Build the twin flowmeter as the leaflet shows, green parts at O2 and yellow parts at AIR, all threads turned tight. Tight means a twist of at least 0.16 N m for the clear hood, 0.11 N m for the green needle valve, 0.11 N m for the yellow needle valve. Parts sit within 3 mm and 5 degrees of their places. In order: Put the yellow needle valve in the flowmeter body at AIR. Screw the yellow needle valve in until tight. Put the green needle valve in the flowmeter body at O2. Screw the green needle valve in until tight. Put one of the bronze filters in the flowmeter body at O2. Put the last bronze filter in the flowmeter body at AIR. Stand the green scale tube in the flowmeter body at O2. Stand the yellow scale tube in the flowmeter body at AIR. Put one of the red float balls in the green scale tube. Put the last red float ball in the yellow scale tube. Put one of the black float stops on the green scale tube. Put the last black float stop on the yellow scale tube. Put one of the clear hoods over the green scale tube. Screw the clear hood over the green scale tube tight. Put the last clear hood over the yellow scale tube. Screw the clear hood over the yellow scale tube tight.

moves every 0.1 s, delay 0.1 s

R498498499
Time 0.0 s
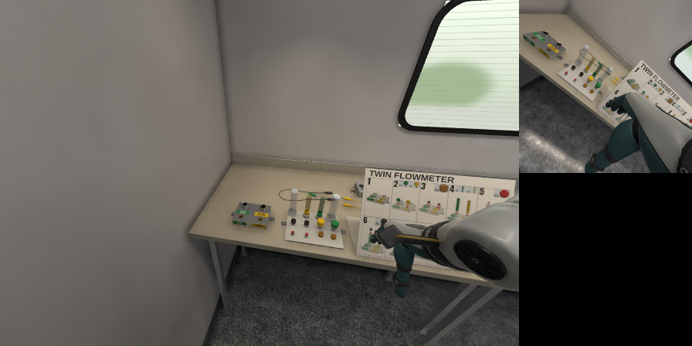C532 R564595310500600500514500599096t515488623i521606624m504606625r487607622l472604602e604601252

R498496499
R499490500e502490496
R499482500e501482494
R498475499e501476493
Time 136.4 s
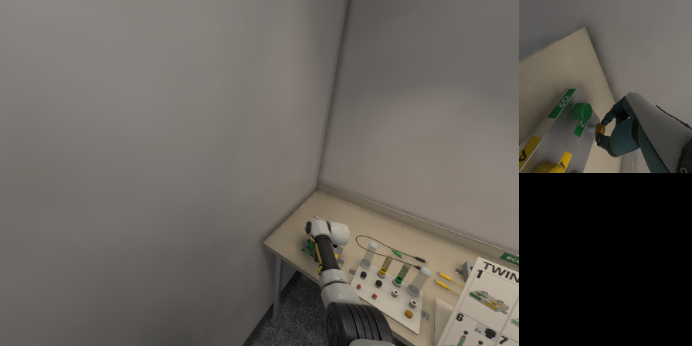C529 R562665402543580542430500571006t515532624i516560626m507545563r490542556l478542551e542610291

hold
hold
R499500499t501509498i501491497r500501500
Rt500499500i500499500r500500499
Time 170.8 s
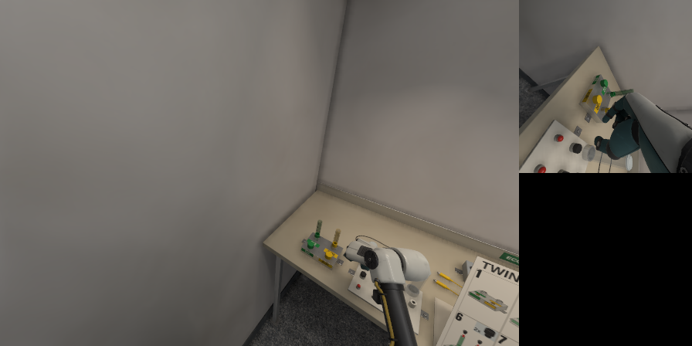C529 R584656354533588534430499571015t515526624i515569626m506543574r490540566l478539560e564635249

R504525488499501500500
R501516495
R500506499
hold
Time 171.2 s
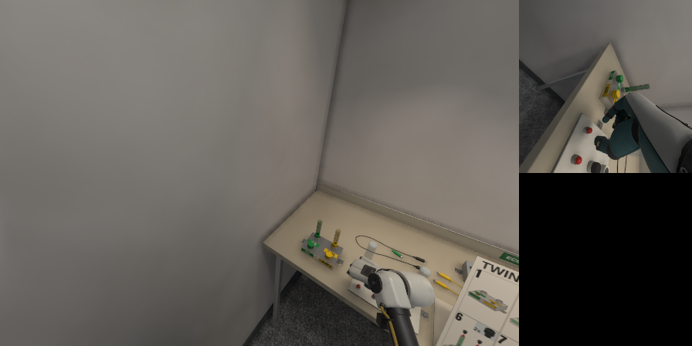C529 R585666350534588533430500572015t515526624i515569626m506543574r490540566l478539560e564636245

R499499500
hold
R499499500
R499502500
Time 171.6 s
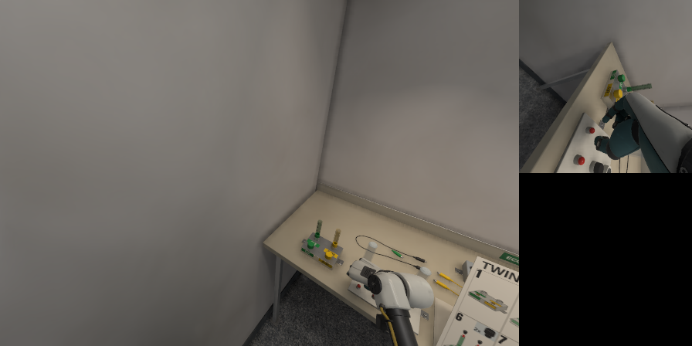C529 R586666350534588533430500572015t515526624i515569626m506543574r490540566l478539560e564636245

R500507501
R500511501
R501512501
R500510501
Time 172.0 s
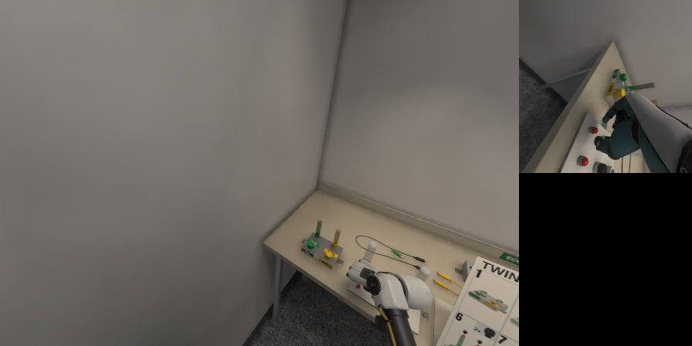C529 R586670350533588533430500572015t515526624i515569626m506543574r490540566l478539560e564636245

R500507500
hold
hold
hold
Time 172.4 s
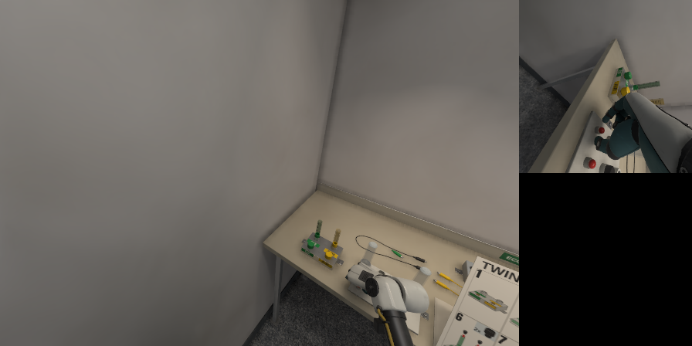C529 R586673350533588533430500572015t515526624i515569626m506543574r490540566l478539560e564636245

R499499500t500504500i500495500
hold
R499498500t500504500i500494500
Rt500504500i500494500
Ri500494500
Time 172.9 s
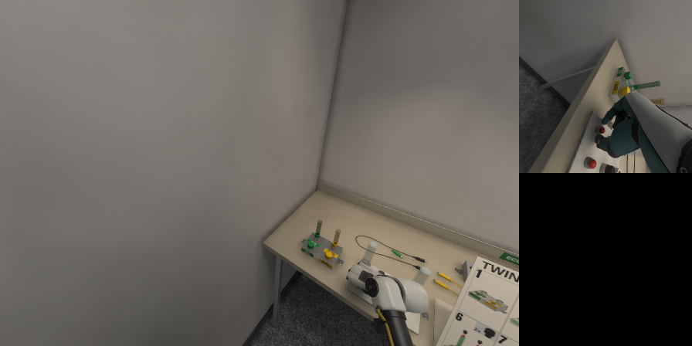C529 R586673350534588533430500572008t515530624i515563626m506543574r490540566l478539560e564636245

Rt500503500i501494500
Rt500504500i501494500
Ri501494500
Rt500501500i500497499
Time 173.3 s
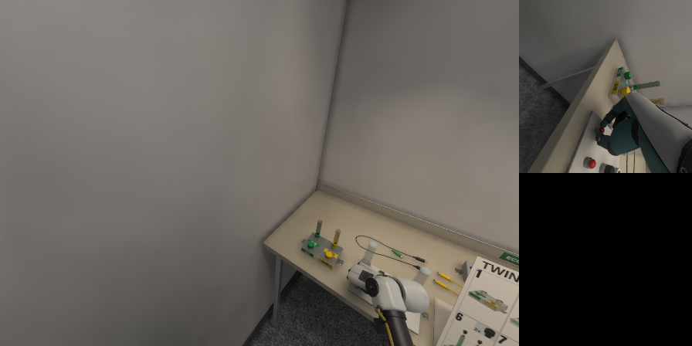C529 R586673351534588533430500572002t515533624i516557626m506543574r490540566l478539560e564636245

Rt500503499i501494498m500500498r500500499l501500498
Rm500500497r500500497
Rt500507498i501493498m500500497l501500497
Rm500500497r500500497
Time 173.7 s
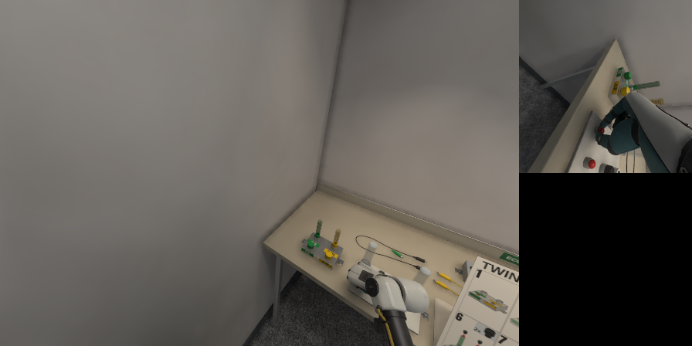C529 R586673351534588533430500572002t515533624i516556626m506543572r490540564l479539558e564636245

hold
Rt501506499m500500498r500501498l500501498
hold
R499496500
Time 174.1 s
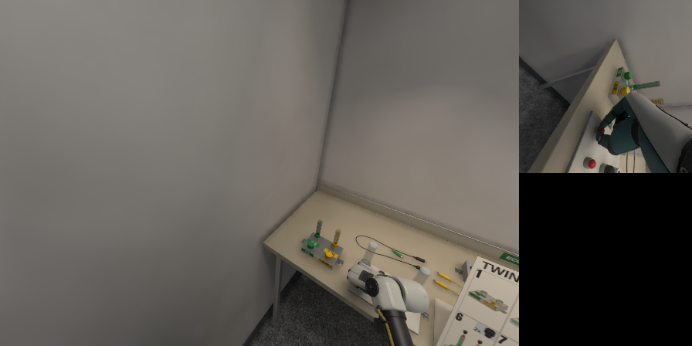C529 R586673351534588533430500572002t515533624i516556626m506543569r490541561l479540555e564636245

R499492500
R497484501
R493475504
R486468511
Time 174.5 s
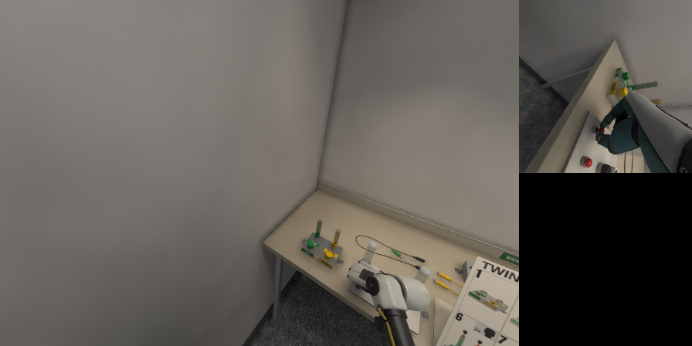C529 R586669351534588533430500572002t515533625i516556626m506543569r490541561l479540555e563636246

R478465520
R473465527
R471469532
R472472536
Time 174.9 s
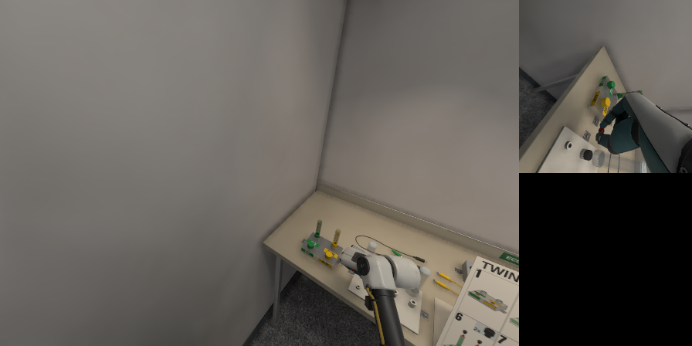C529 R577655360534588533430500572002t515533625i516556626m506543569r490541561l479540555e554633260

R475475538
R477477541
R479479543
R482480545
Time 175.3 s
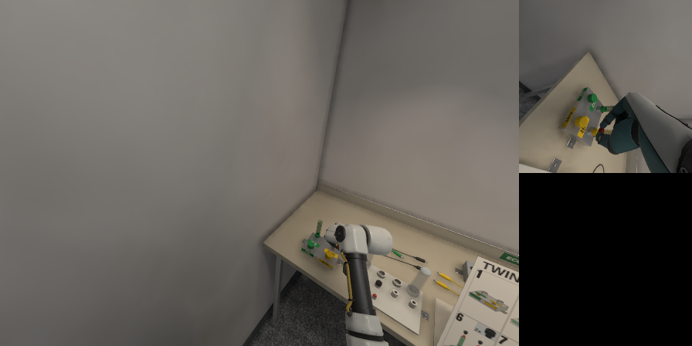C529 R567646377533589532430500572002t515533625i516556626m506543569r490541561l479540555e545624277

R486482545
R490486542
R493490537
R497495528
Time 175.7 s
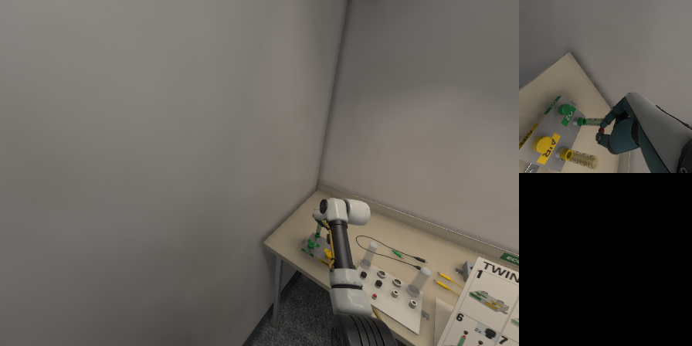C529 R562640396534589532430501572002t515533625i516556626m506543569r490541561l479540555e544608292

R499500517
R500502508
hold
hold
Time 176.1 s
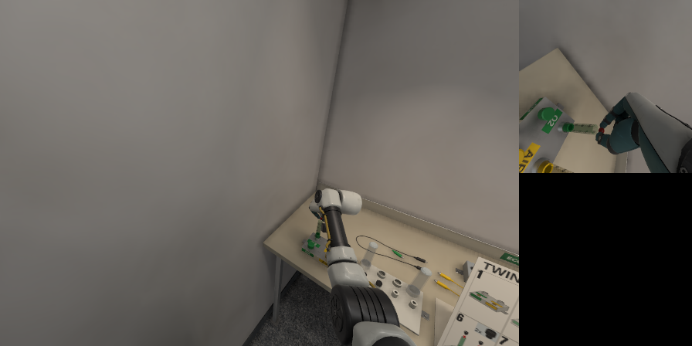C529 R562640403534589532430500572002t515533625i516556626m506543569r490541561l479540555e544602295

hold
R499499499
hold
R498500499
R497500500
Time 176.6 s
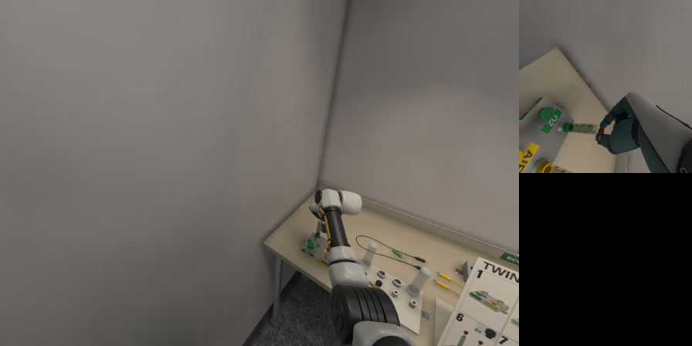C529 R562640403534588533430500572002t515533625i516556626m506543569r490541561l479540555e544603295

R497502499
R498501499
R499502499
R499501499
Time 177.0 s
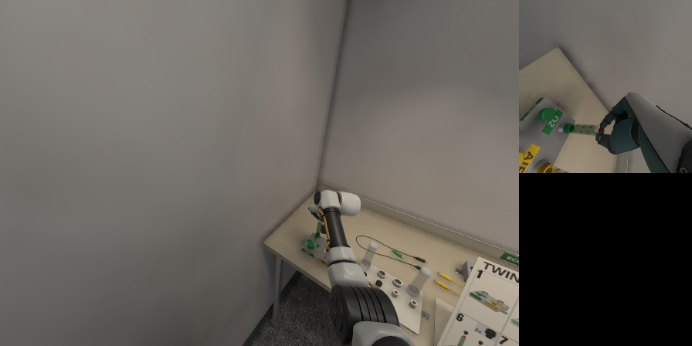C529 R562642403534588533430500572002t515533625i516556626m506543569r490541561l479540555e544603295

hold
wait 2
Rt500503499i500497499
Rt501500500i500499500
Rt500498500i500502500
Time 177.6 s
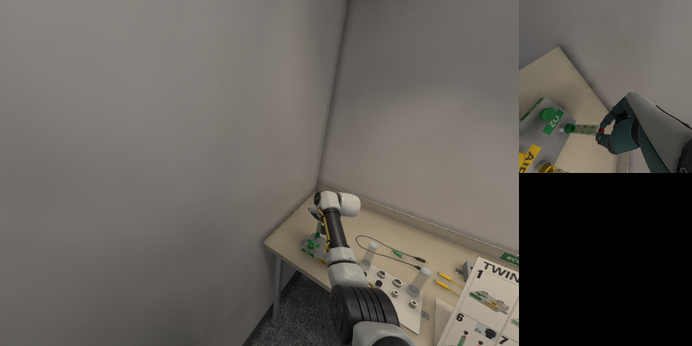C529 R562642403534588533430500572002t515533625i516556626m506543569r490541561l479540555e544603295

Rt500496500i500504500
Rt500490499i499513499m500500501r500500501l500500501
Rm500500502r500500502l500499502
Rt500497500i499508500m500499503r500499503l500498503
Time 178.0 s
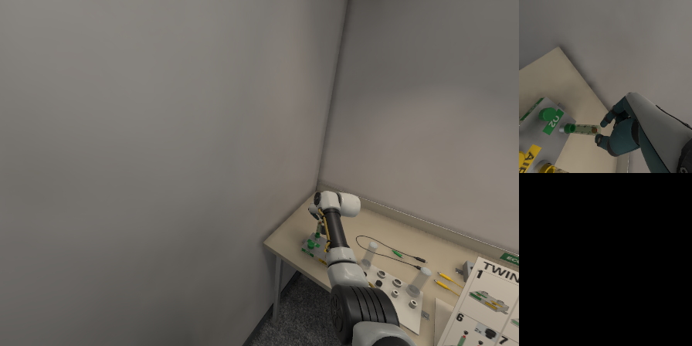C529 R562642403534588533430500572013t515526624i516564626m506543569r490541561l479540555e544603295

Ri500502500m500499503r500499503
Rm500500502r500500502l500500502
Rm500500502r500500502
R499496499m500501502l501500502
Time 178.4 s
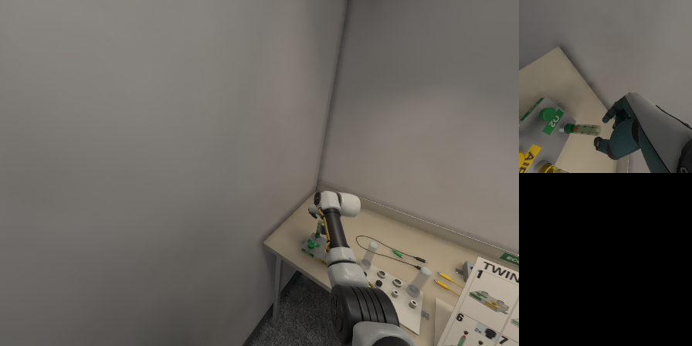C529 R562642403534588533430500572016t515525625i515569626m506543572r490540565l478539558e544603295

R499492499
R499489495
R500490486
R502494475500501500500
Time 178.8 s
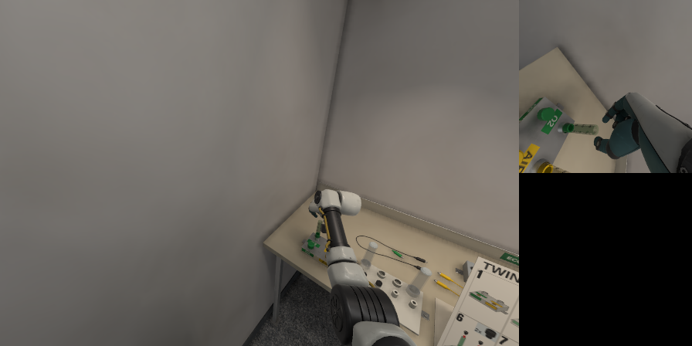C529 R562639402534588533430500572016t515525625i515569626m506543574r490540566l479539560e544605294

R506499464500502500500
R509505457500502500500
R513509452499502500500
R516512452499503500500
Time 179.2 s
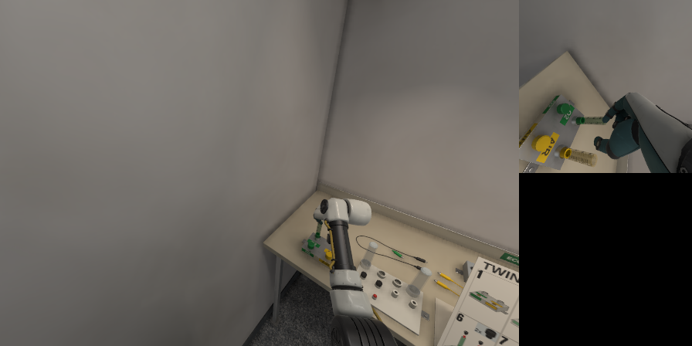C529 R565640386534588532432500573016t515525625i515569626m506543574r490540566l479539560e544620281

R518514452499503500500
R520515454500503500500
R523515456500503500500
R525516458499503500500
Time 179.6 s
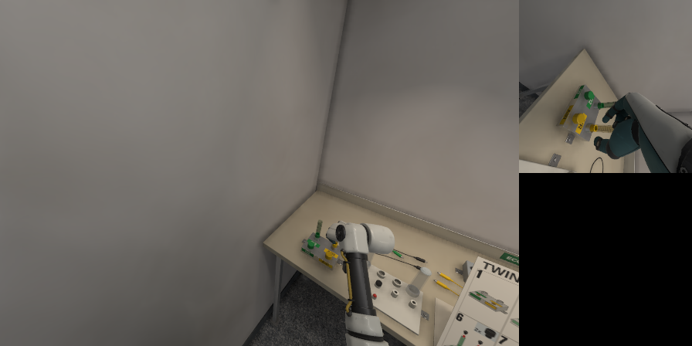C529 R573647367535588531435499576016t515525625i515569626m506543574r490540566l479539560e551632264

R527518459499503500500
R528520462499503500500
R530521465500503500500
R528522470500503500500
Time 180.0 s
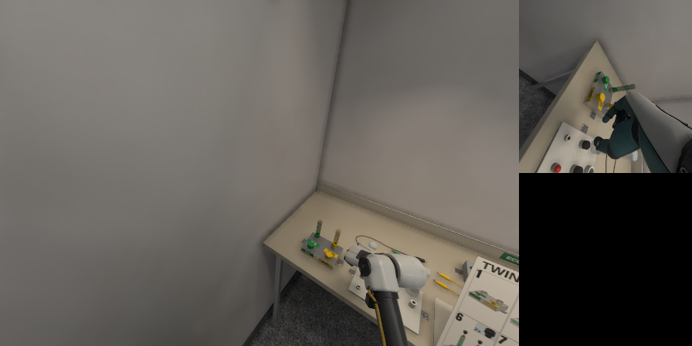C529 R585655350537589528439500579016t515525625i515569626m506543574r490540566l479539560e564636245

R524522477
R517519486500501500500
R510514494
R504508498
